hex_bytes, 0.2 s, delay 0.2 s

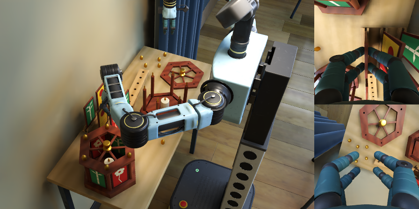R 79 1040 1494, 0 100 0, 5 0 -100, 28, tips 19 -22 131, 19 22 131, -19 21 131, -19 -22 131. L -156 1135 1019, 0 100 0, -92 0 39, 0, tips 18 6 130, 19 -8 131, -19 -8 130, -19 7 130. Base. Camera 1285, 2 73 68, 100 -2 0

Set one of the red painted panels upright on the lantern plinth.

800800800800800800BFC80080080080080080080080080080080080080D6D46E97FE8008E9FE9800800800800800800800800800800800800800800800
